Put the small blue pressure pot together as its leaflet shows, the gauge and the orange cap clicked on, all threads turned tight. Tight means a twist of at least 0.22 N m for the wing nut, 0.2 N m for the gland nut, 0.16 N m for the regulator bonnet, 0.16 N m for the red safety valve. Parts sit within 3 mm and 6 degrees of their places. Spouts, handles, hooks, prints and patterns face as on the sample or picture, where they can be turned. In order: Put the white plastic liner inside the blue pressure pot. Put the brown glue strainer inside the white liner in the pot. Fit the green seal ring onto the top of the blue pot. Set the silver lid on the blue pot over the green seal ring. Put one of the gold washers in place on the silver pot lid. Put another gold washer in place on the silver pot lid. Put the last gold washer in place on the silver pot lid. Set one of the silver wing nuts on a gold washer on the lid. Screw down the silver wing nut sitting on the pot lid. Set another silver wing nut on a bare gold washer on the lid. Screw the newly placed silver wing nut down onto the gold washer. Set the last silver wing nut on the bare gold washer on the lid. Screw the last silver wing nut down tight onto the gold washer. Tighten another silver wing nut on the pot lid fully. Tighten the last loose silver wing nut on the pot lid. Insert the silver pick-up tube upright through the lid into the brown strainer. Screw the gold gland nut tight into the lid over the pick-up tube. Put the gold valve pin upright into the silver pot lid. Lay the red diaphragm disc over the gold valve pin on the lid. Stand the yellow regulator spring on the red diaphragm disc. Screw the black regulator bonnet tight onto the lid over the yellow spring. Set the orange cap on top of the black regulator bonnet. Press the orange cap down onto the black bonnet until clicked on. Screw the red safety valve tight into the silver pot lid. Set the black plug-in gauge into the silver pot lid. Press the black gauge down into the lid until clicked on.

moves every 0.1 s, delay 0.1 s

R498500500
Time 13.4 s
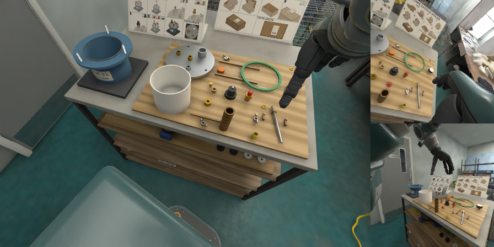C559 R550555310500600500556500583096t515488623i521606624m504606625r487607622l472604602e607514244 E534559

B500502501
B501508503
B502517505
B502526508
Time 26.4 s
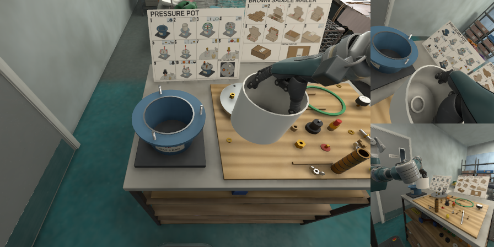C552 R548567323501600500452500588096t503497624i522619618m504618625r490540566l479539560e623544254 E500552

R453477509500496500500
R453477509501496501500
R453476508501496501500
R452476508501496500500
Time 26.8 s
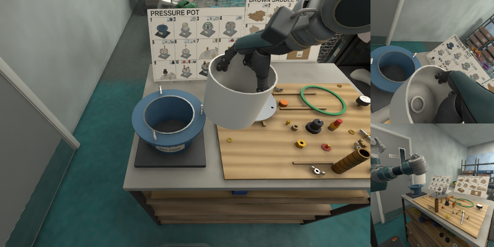C552 R526556328501600500446500584096t503497624i522619618m504618625r490540566l479539560e610532279 E500552

R452477509500496500500e467477534
R453477509500497500500e465477530
R454480509501497500500e465481527
R455486508501496500500e466485524
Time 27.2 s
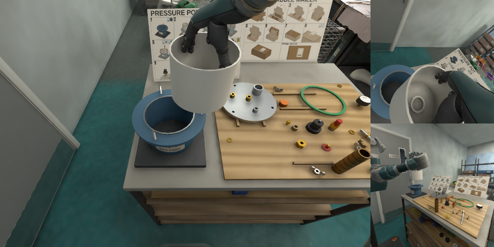C552 R506546332501600500442501581096t503497624i522619618m504618625r490540566l479539560e595522293 E500552

R461501507
R470515505501498500500
R483524503
R492526501500499501500
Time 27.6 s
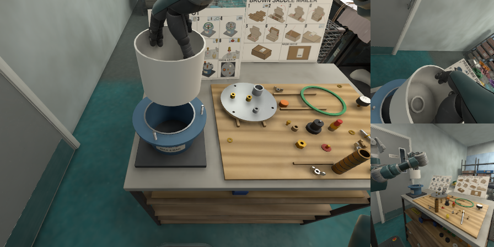C552 R492548335502600501439501579096t503497624i522619618m504618625r490540566l479539560e586521300 E500552

R497526499
R498526499
R499525499e504511501
R499524499e504509500
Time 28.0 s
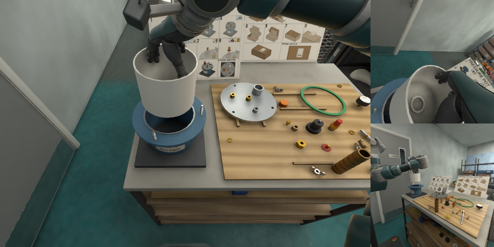C552 R490561335501600500438500579096t503497624i522619618m504618625r490540566l479539560e586527302 E500552

R499520498
R499514498
R499507499
hold
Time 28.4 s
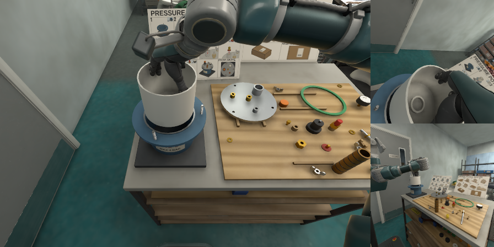C552 R490568335501600501438500579096t503497624i522619618m504618625r490540566l479539560e587530302 E500552

hold
hold
R497504500499500498500
R495509501499500496500
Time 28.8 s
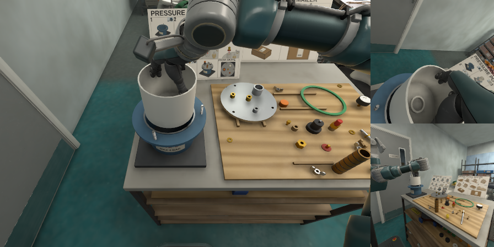C552 R490569335501600500438500579096t503497624i522619618m504618625r490540566l479539560e587530302 E500552

R495513501499500497500
R497516500
R499524499
R500531498
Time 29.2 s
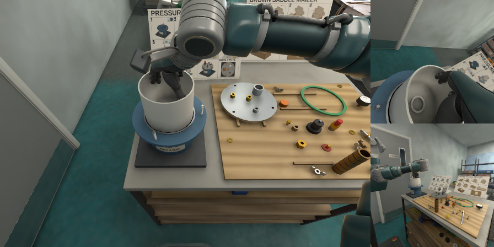C552 R489578336504600499438504579096t503497624i522619618m504618625r490540566l479539560e585533305 E500552

R499535499e502516502
R499537499500500499500
R499537499
R499534499
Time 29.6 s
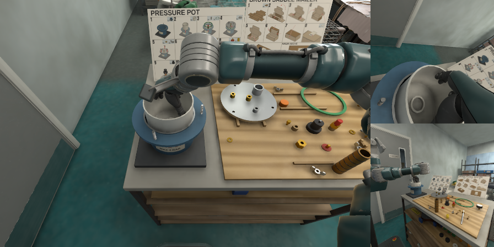C552 R489591336505600499438504579096t503497624i522619618m504618625r490540566l479539560e585539306 E500552

R500526499
R500518498
R499511499
R499507499
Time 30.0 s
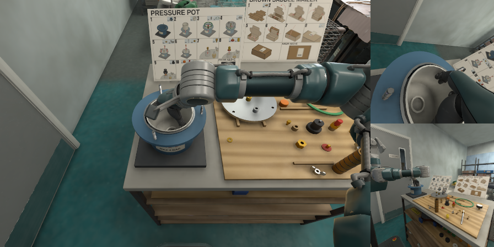C552 R489602336505600499438504578096t503497624i522619618m504618625r490540566l479539560e585546306 E500552

R499504499
hold
hold
Rt512498500i502479507m503484500
hold
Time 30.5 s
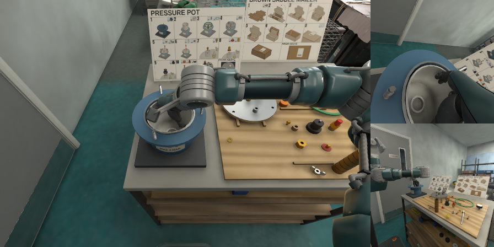C552 R489604336505600499438504578096t503497624i522619618m504617625r490540566l479539560e585547307 E500552

hold
Rm500494501
R499500499t501506502i500494501m500494501r500500499
Rt501525503i499485502m500485501r500500497l500500498
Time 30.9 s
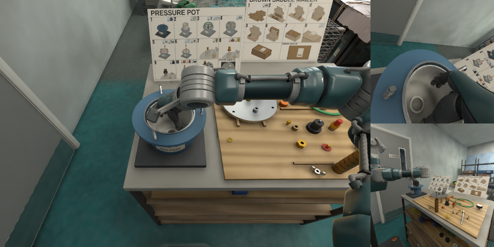C552 R489604336505600499438504578088t515496624i524598625m506601625r490540566l479539560e585547306 E500552

Rt502542500i499478502m500478499
Rt501533497i499485501m500484499r500500497l501500497
Rt499476497i501514499m500511500r500500502l500500501
Ri501520498r500500502
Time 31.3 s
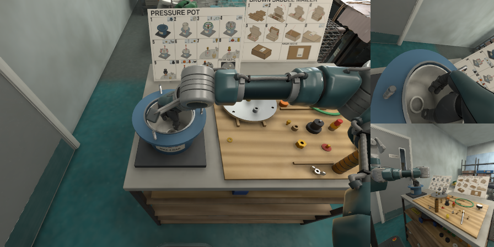C552 R489604336505600499438504578031t516534625i523578627m506581625r490540563l479540557e585547306 E500552

Rt499467498
Rr500500501
hold
R499499500500500501500
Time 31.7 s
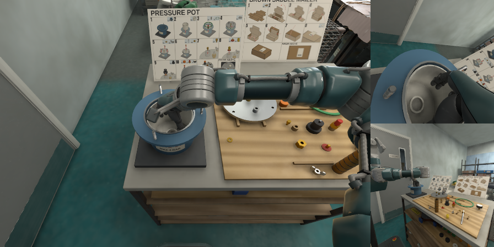C552 R489604336505600499438504578087t515496624i524598625m506598626r490540566l478540559e585547307 E500552

R498498503500500503500
R496498504501500503500
R496499502501500502500
R495499501
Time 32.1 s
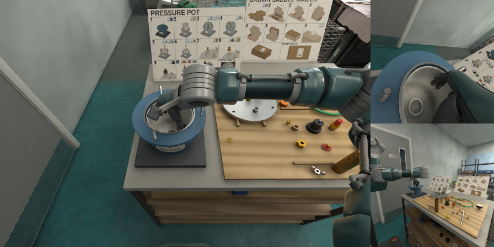C552 R488603337501600499438501578088t515495624i524598625m506598626r490540566l478540559e586548306 E500552

R495499500
R496499500
R498500500e500496500
R500500499e502497499
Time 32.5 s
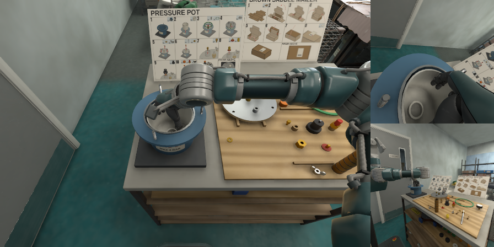C552 R487603338501600499438501578088t515495624i524598625m506598626r490540566l478540559e585547307 E500552

R501500498m500501499
R501500498
R501500498
hold
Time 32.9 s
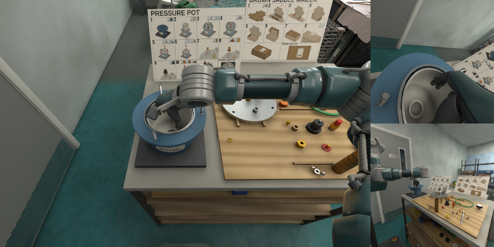C552 R487604338501600500438501579088t515495624i524598625m506599625r490540566l478540559e586548306 E500552

hold
hold
R499491499t500506500i500493500m500493500
R499480499t500512500i500488500m500488500
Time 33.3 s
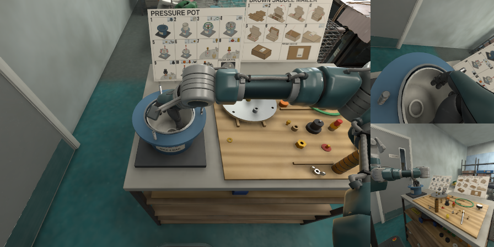C552 R488603337501600499438501578088t515496624i524598625m506599625r490540566l478540559e586548306 E500552

R500467499t500512500i500487500m500487500
R503458499500501500500t500512500i500488500m500488500
R517458498500505501500t500506500i500497500m500497500e515478487
R532465496500508500500t501523498i499489500m500490499r500501498l500500499e526482479
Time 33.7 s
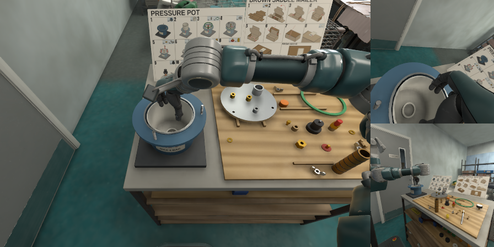C552 R489588338501600500439501579058t515510624i524582625m506583625r490540566l478540559e587541305 E500552

R545480495500510500500t500502500i500497500m500497500r500501500l500499501e534493472
R552495494500512500500t501511499i500492500m500493500r500500499l501500500e537502467
R554502494500513500500t500492501i501502500m500501501r500500501l501500501e538506463
R554503494499513500500t500495500
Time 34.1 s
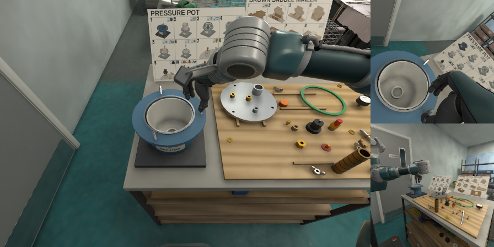C552 R510581336500600500453500588040t516521624i524576625m506577625r490540565l479539559e600537294 E500552

R554504493499513499500r500500501
R554504492500513499500
R553503491500513499500
R553502490500514499500
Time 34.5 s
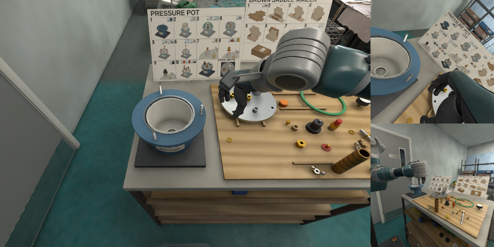C552 R534583334500600500472500596049t515515624i524579625m506579625r490540566l479539560e615541276 E500552

R553502489500514500500
R553503489500513500500
R553504488500513499500
R553503486500513499500
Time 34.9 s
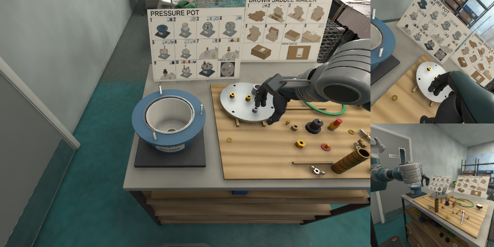C552 R557585330499600500492500600049t515515624i524579625m506579625r490540566l479539560e623546255 E500552

R553502485500513499500
R552502483500514500500
R551503481500514500500
R551503480500513499500
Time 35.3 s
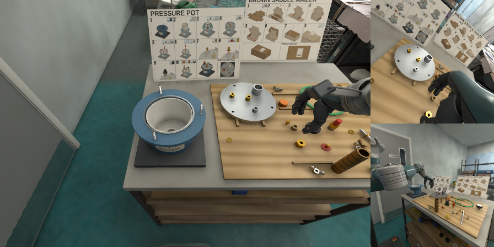C552 R584586322499600500515500599049t515515624i524579625m506579625r490540566l479539560e626551228 E500552

R551503480500513499500
R550503479500513499500e492516463
R550502478500513500500e491518468
R549503479500513500500
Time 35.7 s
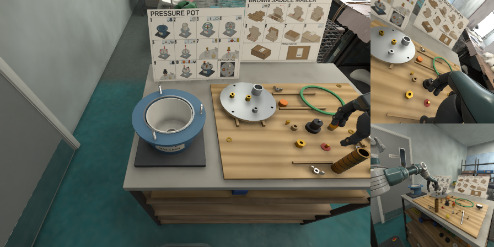C552 R606587314500600500534500594049t515515624i524579625m506579625r490540566l479539560e623556212 E500552

R541511482499511499500
R530517487500508499500
R516518493500505500500
R505515497
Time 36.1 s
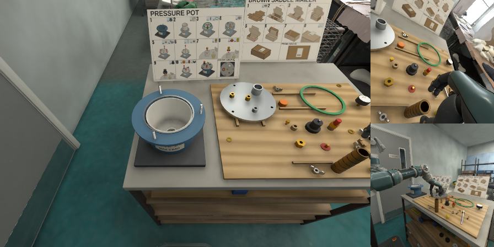C552 R620593308500600500545500589049t515515624i524579625m506579625r490540566l479539560e620557205 E500552

R499509500
hold
hold
hold
R499507500500500499500
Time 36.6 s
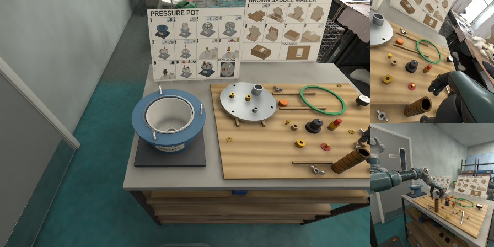C552 R621596308500600500546501589049t515514624i524579625m506579625r490540566l479539560e620557203 E500552

R499514501e500502499
R499515501e499504499
R498513500
R498507500
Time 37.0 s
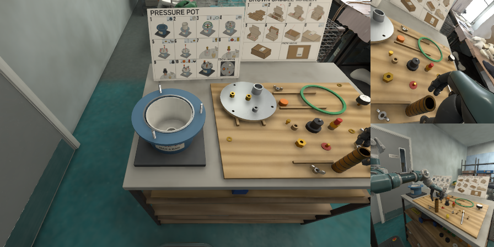C552 R621601308500600499546500589049t515514624i524579625m506579625r490540566l479539560e619558203 E500552

hold
hold
Rt500504500i500497500m500497500
Rt500506500i500495500m500495500
Ri500495500m500495500
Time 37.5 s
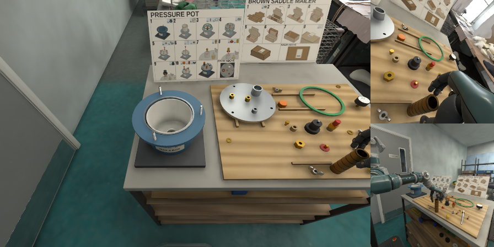C552 R621604309500600500546500589048t515515624i524578625m506578625r490540566l479539560e619559203 E500552

Rt500504500i500495500m500495500
Rt500503500i500495500m500495500
Rt500503500i500495500m500495500
R499500500t500503500i500495500m500495500
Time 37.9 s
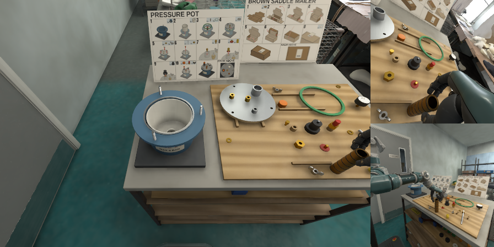C552 R621604309500600500546500589036t515521624i524572625m506572625r490540566l479539560e619559203 E500552

Rt500504500i500495500m500495500
Ri500495500m500495500
Rt500499500i500495500m500495500
Rt500505499i499497499m500497499
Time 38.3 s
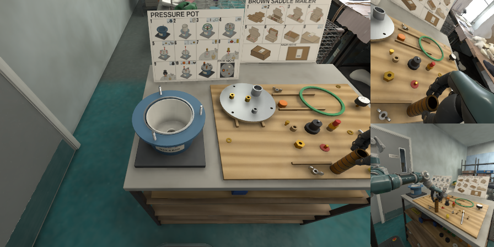C552 R621604309500600500546500589027t515524624i524566626m506566626r490540566l479539560e619559203 E500552

Rt501519496i498493498m500493497r500500498l500500498
Rt503531490i498489496m499489495r500500497
Rt503532489i498487495m499487494l501500497
Rt502522493i499490497m499490496r500500497
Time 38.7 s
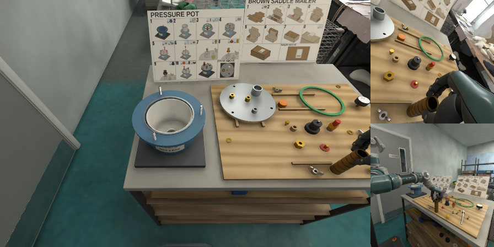C552 R621604309500600500546500589024t515525624i523564625m506565625r490540564l479539558e619559203 E500552

Rt501520494r500500497l501500497
Rr500500497
Rr500500497l500500498
Ri498490497r500500497l500500498
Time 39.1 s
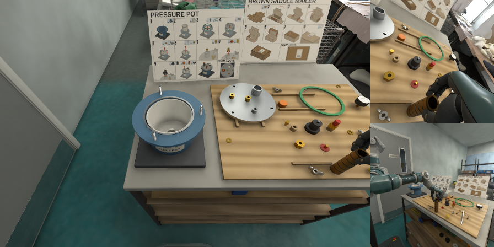C552 R621604309500600500546500589024t515526624i524565625m505565625r490540561l479539555e619559203 E500552

hold
Rr500501498l500501498
hold
R499500500
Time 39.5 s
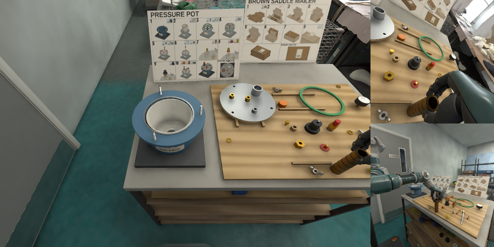C552 R621604309500600500546500589024t515526624i523565625m505565625r491541558l479540552e619559203 E500552

Rr499501499l500501499
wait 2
R499491500r500501499l500501499
R498481500
R491470502500498500500
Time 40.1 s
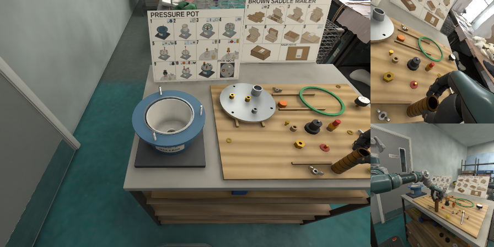C552 R621601309500600500546500589024t515526624i523565625m505565625r490542556l478542551e619558203 E500552

R482464504500495500500
R468467508500491500500t501523493i499489497m500489495r500501500e505500516
R456474511500488500500t501526491i498487496m500487494e507500521
R450481512500486500500t502529489i498486495m500486493
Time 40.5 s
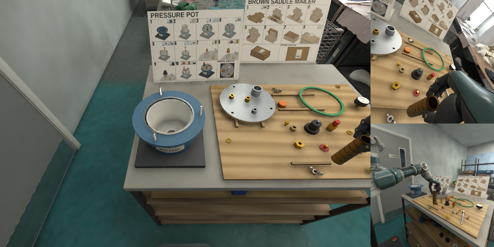C552 R611588311500600500537500593024t515526624i524565625m506565625r490543556l478542551e621559208 E500552

R448485511500485500500
R447485512500485500500
R447486512500486500500t503528490
R447487512500486500500
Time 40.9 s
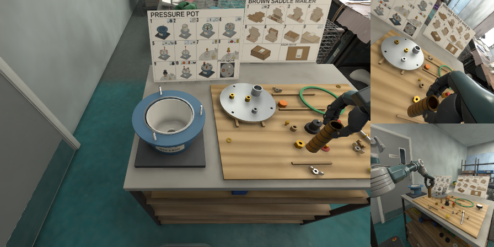C552 R588581316501600500516500599023t515527624i523565625m506565625r490543556l478542551e624555220 E500552

R447486512500485500500
R448486512500485501500t502521494i499490497m500489496
R448486511500485501500
R447485511500486500500t502524492i498488496m500488495
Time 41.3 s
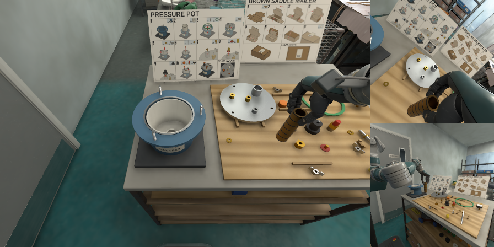C552 R563575322501600500491500600024t515526624i524564625m506565625r490543556l478542551e625547243 E500552

R447485511500486500500t503527490i498487496m499486494e491482546
R447486511500485500500t503529490e487478544
R448485511501485500500
R448486511501486501500t502525492i498488496m500487495
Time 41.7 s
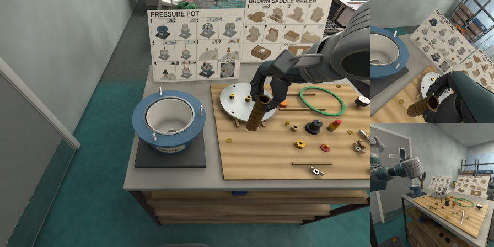C552 R543570326502600500472501596023t515526624i524564625m505565625r490543556l478542551e621541259 E500552

R448486511500486501500t502524492
R448486511500485500500
R448486511500485500500
R447485511500486501500t503527490i498487495m500486494e470485535
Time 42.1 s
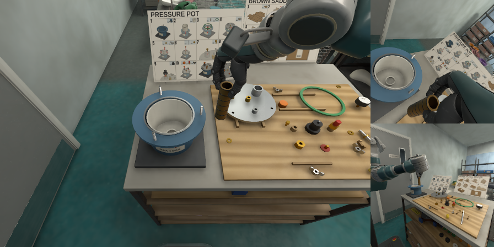C552 R518563332502600500449501586024t514526624i524564625m506566625r490543556l478542551e607532284 E500552

R448486511501486501500t503528490i498486496m500485494e467485532
R449489510501486500500
R451495510500486500500
R459507508500488500500t503521493i498490496m499489495
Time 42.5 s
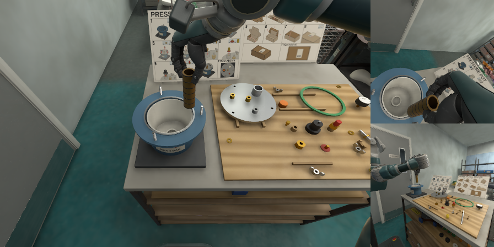C552 R496559336501600500432501573023t515526624i524564625m507566625r490543556l478542551e592526298 E500552

R469519506501491501500
R481526504501495501500t503524492i498489496m499487495
R491529501t502522493i498490497m499489496e496512506
R496529499500499500500t502520494i499491497m499490496e502511502
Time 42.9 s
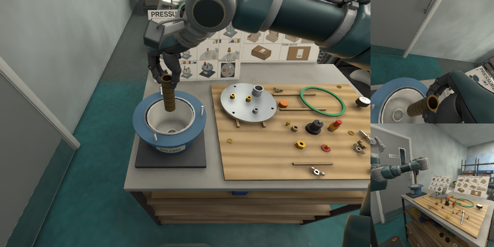C552 R487567339501600500426501567024t515526624i524564625m506565625r490543556l478542551e586530303 E500552

R498527499
R499527499m500490496
R499527499
R500527499
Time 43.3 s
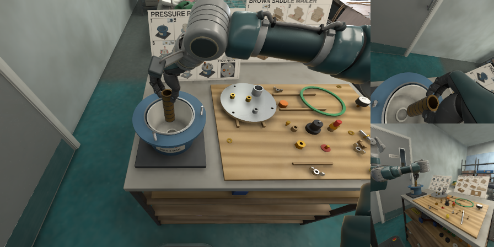C552 R487579339501600500425501566024t515526624i524565625m506565625r490543556l478542551e587535304 E500552

R500526499
R499526498
R499526498
R499521499e502508500
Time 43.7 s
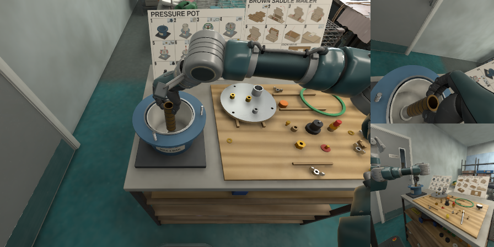C552 R487591338501600500425500566024t515526624i524565625m506565625r490543556l478542551e587541305 E500552

R499515500
R499508499
hold
hold
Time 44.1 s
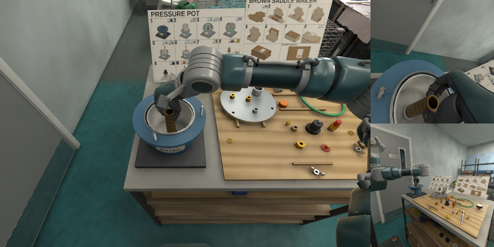C552 R487597338501600500425500566024t515526624i524565625m506565625r490543556l478542551e587544305 E500552

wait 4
R499499498
hold
hold
hold
R499503499
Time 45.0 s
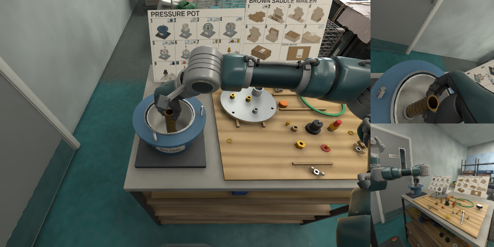C552 R487597338501600500425500566024t515526624i524565625m506565625r490543556l478542551e587544305 E500552

R499507500
R500508500
R499507499
R499507498
